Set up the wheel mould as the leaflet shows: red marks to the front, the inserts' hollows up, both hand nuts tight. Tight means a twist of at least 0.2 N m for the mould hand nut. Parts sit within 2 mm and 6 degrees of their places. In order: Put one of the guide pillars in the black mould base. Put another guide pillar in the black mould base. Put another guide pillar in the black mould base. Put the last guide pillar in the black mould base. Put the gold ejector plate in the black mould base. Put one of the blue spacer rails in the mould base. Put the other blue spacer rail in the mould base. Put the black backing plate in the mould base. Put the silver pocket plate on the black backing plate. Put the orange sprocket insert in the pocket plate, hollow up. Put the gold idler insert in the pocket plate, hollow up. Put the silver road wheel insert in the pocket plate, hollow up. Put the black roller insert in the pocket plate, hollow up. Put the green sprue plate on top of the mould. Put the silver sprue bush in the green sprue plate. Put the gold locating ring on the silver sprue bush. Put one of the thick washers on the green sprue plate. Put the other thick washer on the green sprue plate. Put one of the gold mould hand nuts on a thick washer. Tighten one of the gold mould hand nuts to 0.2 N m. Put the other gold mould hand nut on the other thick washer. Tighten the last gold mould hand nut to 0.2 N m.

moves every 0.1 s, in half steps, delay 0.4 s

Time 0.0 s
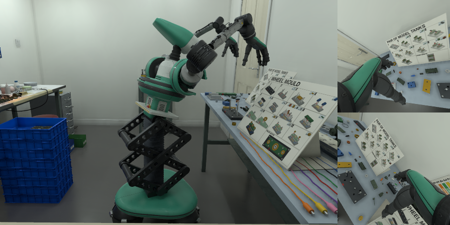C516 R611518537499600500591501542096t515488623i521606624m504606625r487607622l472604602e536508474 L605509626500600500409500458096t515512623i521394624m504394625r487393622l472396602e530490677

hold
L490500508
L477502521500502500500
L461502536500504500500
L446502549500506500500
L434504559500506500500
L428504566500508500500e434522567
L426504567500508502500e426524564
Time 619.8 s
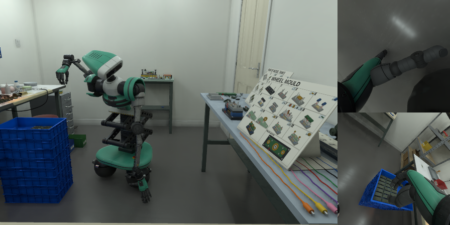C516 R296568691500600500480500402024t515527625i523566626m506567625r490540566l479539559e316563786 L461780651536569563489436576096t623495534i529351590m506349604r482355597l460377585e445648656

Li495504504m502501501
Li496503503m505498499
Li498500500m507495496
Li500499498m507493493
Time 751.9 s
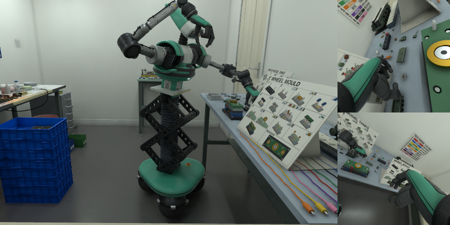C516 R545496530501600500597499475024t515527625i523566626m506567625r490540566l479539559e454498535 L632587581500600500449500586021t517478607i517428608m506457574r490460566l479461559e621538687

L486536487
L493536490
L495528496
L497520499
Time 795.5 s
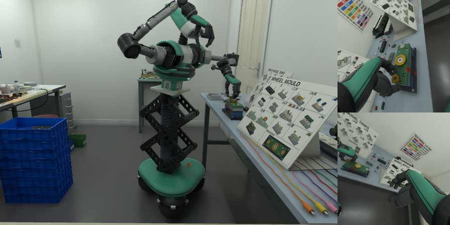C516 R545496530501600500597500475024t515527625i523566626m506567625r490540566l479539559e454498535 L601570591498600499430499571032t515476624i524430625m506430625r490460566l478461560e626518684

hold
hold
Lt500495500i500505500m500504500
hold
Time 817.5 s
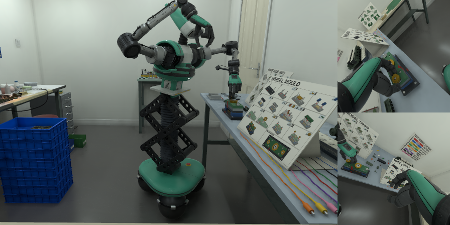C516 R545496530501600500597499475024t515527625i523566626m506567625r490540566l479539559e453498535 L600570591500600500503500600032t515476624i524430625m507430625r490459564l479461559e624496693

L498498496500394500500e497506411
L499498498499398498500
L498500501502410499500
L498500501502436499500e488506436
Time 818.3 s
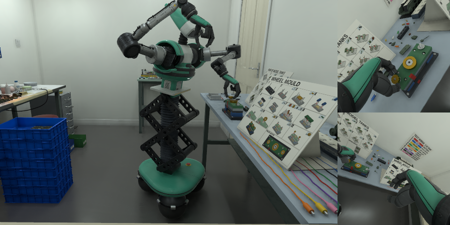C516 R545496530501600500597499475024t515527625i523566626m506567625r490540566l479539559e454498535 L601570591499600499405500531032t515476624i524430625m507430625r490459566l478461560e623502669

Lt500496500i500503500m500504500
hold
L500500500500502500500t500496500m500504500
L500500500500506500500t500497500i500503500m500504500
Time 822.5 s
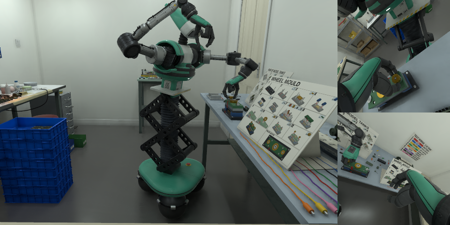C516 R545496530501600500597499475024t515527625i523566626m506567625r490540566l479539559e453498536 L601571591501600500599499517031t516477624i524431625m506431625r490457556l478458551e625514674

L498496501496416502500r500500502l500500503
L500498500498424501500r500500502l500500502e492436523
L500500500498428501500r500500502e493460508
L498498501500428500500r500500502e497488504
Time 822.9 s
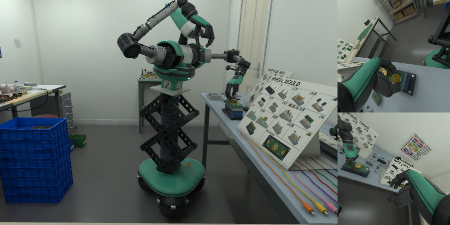C516 R545496530501600500597499475024t515527625i523566626m506567625r490540566l479539559e454498535 L601571591501600500557499582032t515477624i524430625m506430625r490459561l478460556e626507690

L498500501500428500500r500500502l500500501
L500500500498420501500r500500502
L502498499498408501500
L501498497499400498500l501501501e502500437
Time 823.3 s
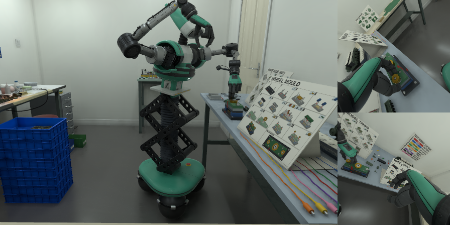C516 R545496530501600500597499475024t515527625i523566626m506567625r490540566l479539559e454498535 L600571591500600501506500600032t515477625i524430625m506430625r490460564l478460558e625499694

L498498496499396498500
L497498499500398500500e491504405
L498500501500408500500
L500500500502432499500
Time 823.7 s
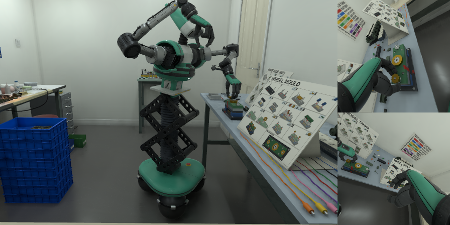C516 R545496530501600500597500475024t515527625i523566626m506567625r490540566l479539559e453498536 L601571591499600499444500583032t515477625i524430625m506430625r490460566l478460559e625500686

L498500501502466499500
hold
hold
hold
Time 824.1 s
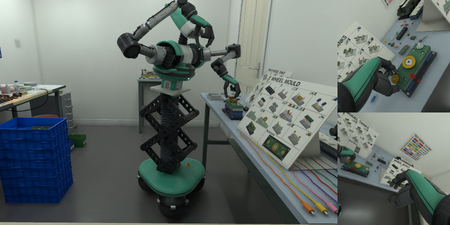C516 R545496530501600500597499475024t515527625i523566626m506567625r490540566l479539559e454498535 L601570591500600498406500533032t515477625i524430625m506430625r490460566l479461560e623502669

Lt500494500i499504500m500505500
L502500499501502502500
hold
L500498500500506500500t500499500i500504500m500504500
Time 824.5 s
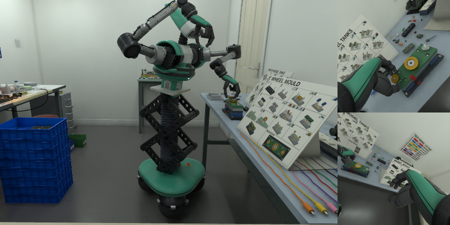C516 R545496530501600500597499475024t515527625i523566626m506567625r490540566l479539559e454498535 L600571591500600499404500529032t515477625i524430625m506430625r490460566l479461560e623502668

L500498500502526499500t500498499i500499500m500501500e504488520
L501500502502552499500t501485496i500504499m500506498r500500499l500500499
L501500502500580500500t502472490i499510497m499511495r500500497l500500497e511492574
L503500501500598500500t503466486i498514495m499515493l501500497
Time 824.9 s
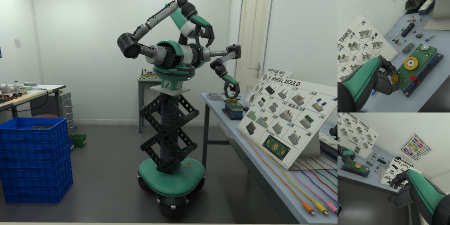C516 R545496530501600500597499475024t515527625i523566626m506567625r490540566l479539559e454498535 L600570591499600499405500531024t515473625i523435625m506434625r490460566l479461560e623502668

L503498501499604498500i498512496r500500497e504492591
L504500500500604500500t501469488r500500497l501499497
L504500500500592500500t500471488m500513494e494480544
L504498498498578501500t499473490i499511497m501512495r500500497
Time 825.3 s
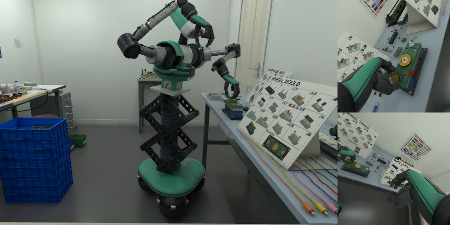C516 R545496530501600500597499475024t515527625i523566626m506567625r490540566l479539559e454498535 L600571591499600501435499576018t517470624i523437624m505436625r490460563l479461557e625501682

L504498498498572501500t498477492i499509497m501511496r500500497l500500498
L504498498500570500500t498479493i499507498m501509497l500500498
L503500496500570500500t497482494i499506498m500508497r499499498l500500498e508548498
L501500497498572501500t497484495i499505499m500507497r499499498l500499498
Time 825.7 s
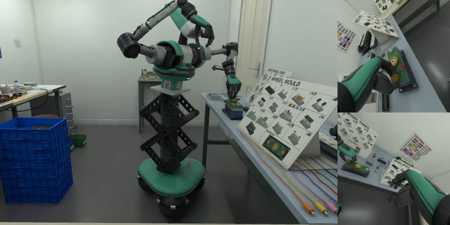C516 R545496530501600500597499475024t515527625i523566626m506567625r490540566l479539559e454498535 L600571591500600501497499600018t517470624i523437624m505437624r491460560l479460555e625497693

L502500499498580501500t497485496i499504499
L501500497500594500500t497484495r500499499l500499499
L501500497503604501500i499506498m499508497r500498499l500499499e500538425
L498500496503608501500
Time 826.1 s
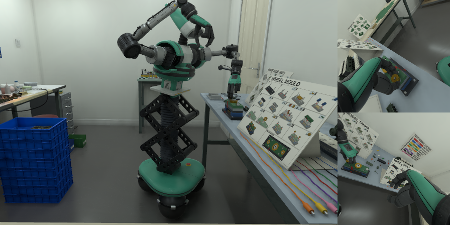C516 R545496530501600500597499475024t515527625i523566626m506567625r490540566l479539559e454498535 L600571592501600500547500588019t517470624i524437625m507436625r490459558l479460552e626505692

L498500496501610502500t497484495e487514400
L496500497501610502500t497482494i499507498m500509496
L496500497502600499500t497481494m500510496
L496498497502588499500e473496421
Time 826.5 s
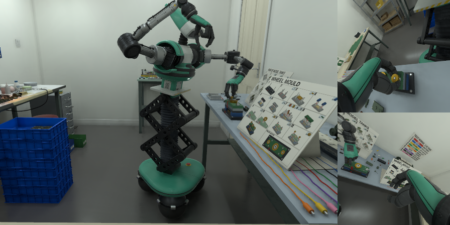C516 R545496530501600500597499475024t515527625i523566626m506567625r490540566l479539559e454498535 L601571592501600500594499534019t516470624i524436625m506436625r490458556l478458551e626513679

L495498498502560499500
L495498498502528499500
hold
hold
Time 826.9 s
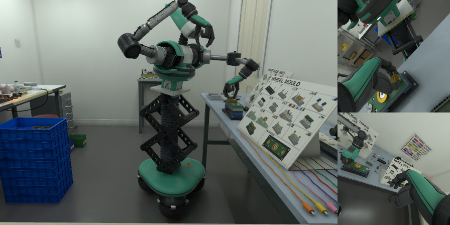C516 R545496530500600500597500475024t515527625i523566626m506567625r490540566l479539559e454498535 L601571591500600499592499462019t516470624i524437625m506436625r490457556l478458551e621514660

Lt498483494i498506498m500508497
Lt499492498i499503499m500504499
Lt500501500i501500500m500501500
L495498498500498500500i501499500m500499500
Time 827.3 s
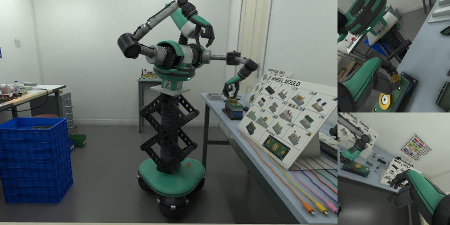C516 R545496530501600500597500475024t515527625i523566626m506567625r490540566l479539559e454498535 L601571591501600499587499451019t516470624i524437625m506436625r490457556l478458551e620514658

L496500497500494500500t500501500i500498500m500498500
L497500499501472502500t499501500i500497500m500497500
L498500501501446502500t499502500i500496500m500496500e516502542
L501500502498420501500t499503500
L501498502498402501500t500503499i500499500e525498589
L501500502498392501500
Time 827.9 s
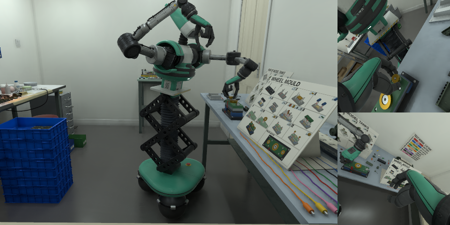C516 R545496530501600500597499475024t515527625i523566626m506567625r490540566l479539559e454498535 L601571591501600499589499455024t516473625i524435625m506434625r490457556l478458551e620514659

L501498502498390501500t500501500i499499500m500499500r500502503l500501501e514484602
L501498502498388501500r500502506l501502505
L500498500498392501500r500501505l500501504e500456575
L500498500496406502500i500499501r500500503l501501506e495438549
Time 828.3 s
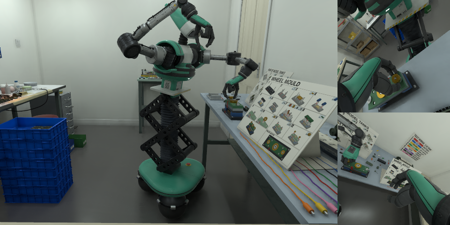C516 R545496530501600500597499475024t515527625i523566626m506567625r490540566l479539559e454498535 L601571591501600500599499516030t515476624i525432625m506431625r490457556l478458551e625514676

L500498500496420502500r500500502l500501504
L500500500498428501500r500500502l501501504
L498500501498430501500r500500502l500500502e495474507
L498498501498430501500r500500502
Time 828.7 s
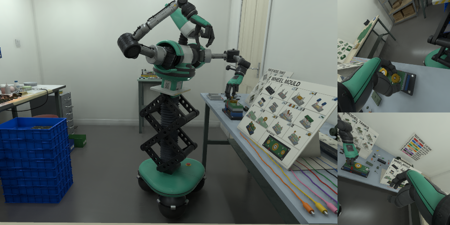C516 R545496530501600500597499475024t515527625i523566626m506567625r490540566l479539559e454498535 L601571591501600501557499582032t515477625i524431625m506430625r490459561l478460555e626505691

L500498500500428500500r500500502e502506492
L499498498500416500500
L499500498498402501500
L499498498497394499500e500504425
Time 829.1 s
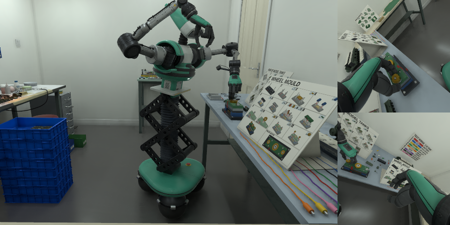C516 R545496530501600500597500475024t515527625i523566626m506567625r490540566l479539559e454498535 L600571591500600500507500600032t515477625i524430626m506430625r490459564l479461559e625498693

L499498498499392498500r500501501
L499498498502400499500e488504402
L497500499503412501500
L496500502502442499500
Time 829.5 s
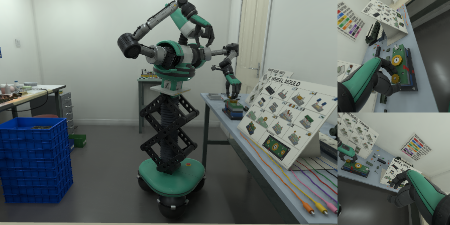C516 R545496530501600500597499475024t515527625i523566626m506567625r490540566l479539559e454498535 L600571591499600499445500584032t515477625i524430626m506430625r490459565l478461559e625500684

L497502504502476499500
hold
hold
Lt500498500i500502500m500501500
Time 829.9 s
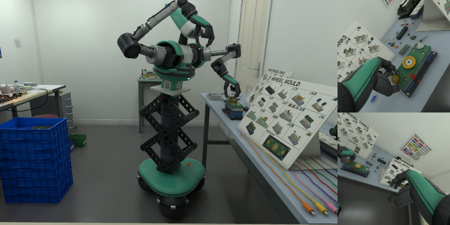C516 R545496530501600500597499475024t515527625i523566626m506567625r490540566l479539559e454498535 L600571591499600499405500530032t515477625i524430626m506430625r490460566l478461559e623502667

Lt500494500i500506500m500505500
L500500500500502500500
L500500500500506500500t500495500i500505500m500505500
L500498500500528500500t500494498i499504499m500502499
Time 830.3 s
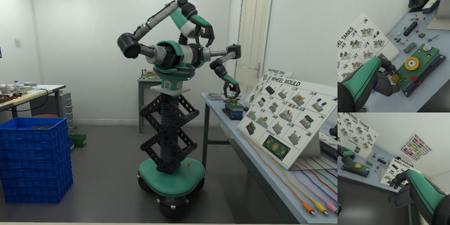C516 R545496530501600500597499475024t515527625i523566626m506567625r490540566l479539559e454498535 L600571591500600499403500525032t515477625i524430626m506430625r490460566l478461559e622502667

L500498500500554500500t501481494i498509497m500508497r500500498l501500498e510488547
Re500500500 L503500501502580499500t503470488i498514495m499513494r500500497
L504500503502598499500t502472489r500500497l501500497
L504498503500606500500m500512495r500500497e505496593
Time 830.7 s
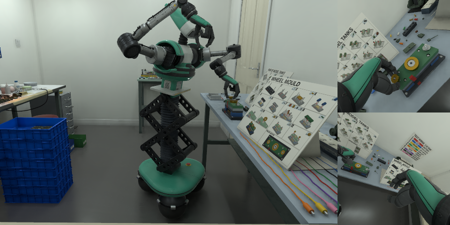C516 R545496530501600500597499475024t515527625i523566626m506567625r490540566l479539559e454498535 L600571591500600499404500529022t515472625i524436626m506434625r490460566l478461559e623502669

L505500502500606500500t500475491i498511497r500500497l500500498e500490580
L505500502500594500500t499477492i498510497m500510496r500500497l500500498e495476553
L504498500498578501500t498479492i498509497r500500497l500500498
L504500500498572501500t498482494i499507497m500507497r500500497l500499498
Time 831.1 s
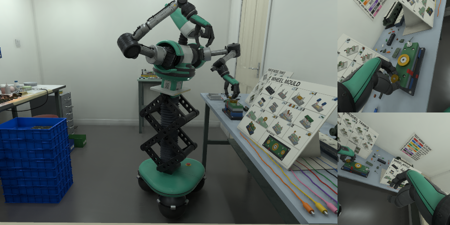C516 R545496530501600500597499475024t515527625i523566626m506567625r490540566l479539559e454498535 L600571591500600501440499580018t517470624i524438625m505436624r490460563l479461557e625500686

L506500499500570500500t497484495i499506498m500506498l500499498
L505500497500568500500t497485495r500499498l500499498e508544502
L503500496498568501500t497483495i498507498m500507498l500499498e510574497
L504500498500580500500i498508498r500499499e508588482
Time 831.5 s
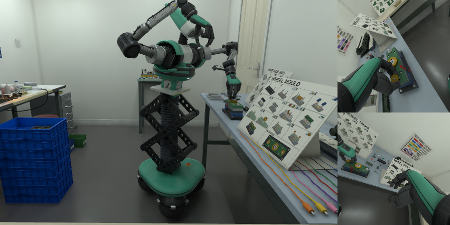C516 R545496530501600500597499475024t515527625i523566626m506567625r490540566l479539559e453498536 L600571591500600501501499600018t517470624i524438625m505436624r490460560l479460554e624497693

L504500498500598500500t497481494r499499499l500499499
L501500497501608502500t498482494m500507497
L501500497501610502500t498483495r500499499e493524408
L498500496502612499500t498484495r500498499
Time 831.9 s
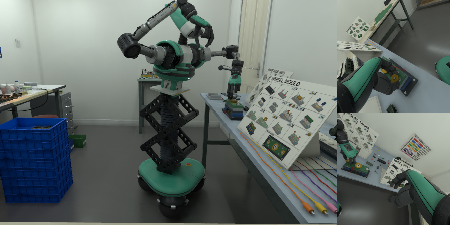C516 R545496530501600500597499475024t515527625i523566626m506567625r490540566l479539559e454498535 L600571592501600500550500586019t517471624i524437625m506436625r490460558l478459552e626510691

L498500496502612499500e479502395
L496500497502602499500t497485495e475488404
L496500497502588499500i499507498m500506498
L496498497502562499500
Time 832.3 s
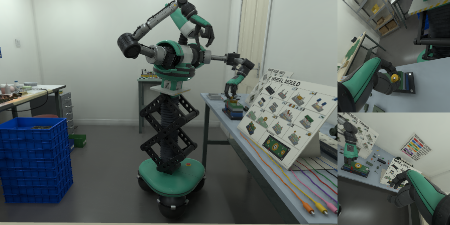C516 R545496530501600500597499475024t515527625i523566626m506567625r490540566l479539559e454498535 L601571592501600499597500525019t516470624i524437625m506435625r490459557l478458551e625516674

L496498497503528501500
hold
hold
Lt498489497i499505498m500504498
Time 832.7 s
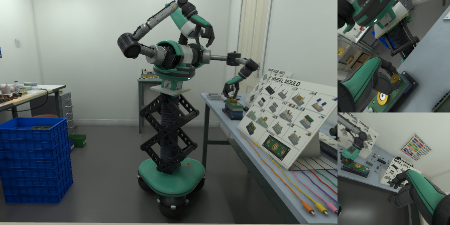C516 R545496530501600500597500475024t515527625i523566626m506567625r490540566l479539559e454498535 L601571592501600499590499457019t516471624i524437625m506436625r490457556l478458551e620515659

Lt500497500i500501500m500501500
Lt500501500i500499500m500499500
L496500497500494500500t500501500i500499500m500499500
L496500497500470500500t500501500i500498500m500498500e510496522
L498500501498442501500t500502500i500498500m500497500
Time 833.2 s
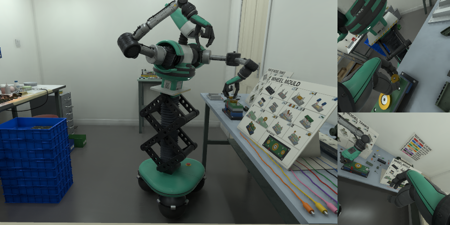C516 R545496530501600500597499475024t515527625i523566626m506567625r490540566l479539559e454498535 L601571591500600500587499451020t515471624i524437625m506435625r490457556l478458551e619515657

L501500502498414501500t500504500i500494500m500496500r500501502l500501501e525502575
L501500502498394501500i500495500r500500504l501502503
L501498502498384501500r500501504l501502506e521492605
L501498502499382503500r500502507
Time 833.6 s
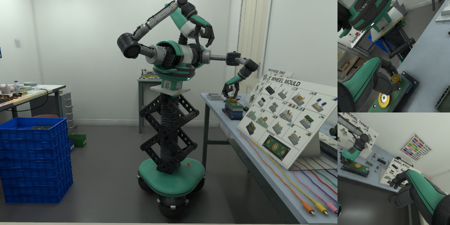C516 R545496530501600500597499475024t515527625i523566626m506567625r490540566l479539559e454498535 L601571591501600499596499471026t515474625i524434626m506433625r490457556l478458551e621515662

L500498500497390504500e506472590
L500498500496398502500r500501504l500500502e499450569
L500498500498408501500r500500502l500500502
L498496501498418501500e493440529
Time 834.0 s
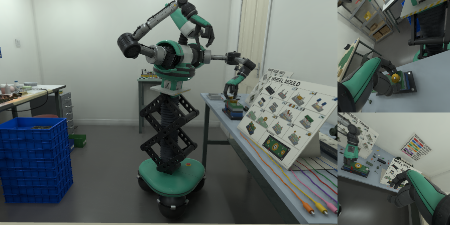C516 R545496530501600500597499475024t515527625i523566626m506567625r490540566l479539559e454498535 L601571591501600501586499551032t515477625i524429626m506430625r490459561l479460556e626513682

L498498501497426499500t500499500r500500501e493454513
L498500501497428499500e499496510
L500500500498424501500
L502500499498430501500
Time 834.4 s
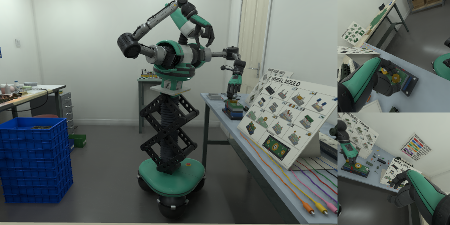C516 R545496530501600500597499475024t515527625i523566626m506567625r490540566l479539559e454498535 L600571591500600501534499594033t515477625i524429626m506430625r490460565l479460559e625502693

L501498497497460499500
hold
hold
hold
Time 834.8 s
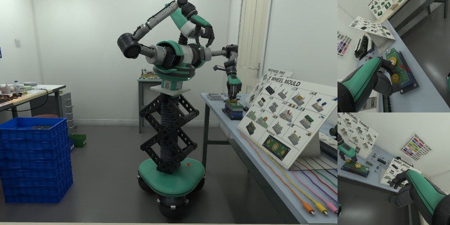C516 R545496530501600500597500475024t515527625i523566626m506567625r490540566l479539559e454498535 L600571591500600499481500598032t516476625i524429626m506430625r490460566l479460559e625502693

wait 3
L500498500501500502500
L499498503
hold
hold
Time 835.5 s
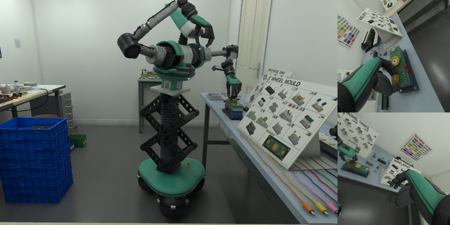C516 R545496530501600500597499475024t515527625i523566626m506567625r490540566l479539559e454498535 L600571591500600499476501597032t516476625i524429626m506430625r490460566l479460559e626502692

hold
Lt499495500i500506500m500504501
hold
Lt500495500i500506500m500505500
Lt500500499i500506500m500506500
Li500506500m500506500
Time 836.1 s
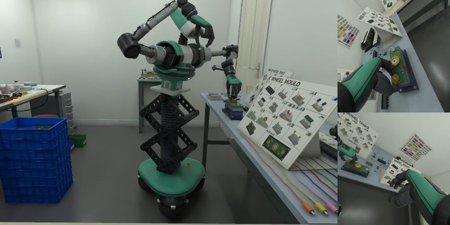C516 R545496530501600500597499475024t515527625i523566626m506567625r490540566l479539559e454498535 L600571591499600499476500597031t516476625i524429626m506430625r490460566l479460559e625502693

Lt500497499i499502499m500501499
Lt501483496i498507497m500505497r500500499l500500499
Lt503469490i497512495m500511494r500500497l500500498
Lt505462484i497518493m499516492l501500497
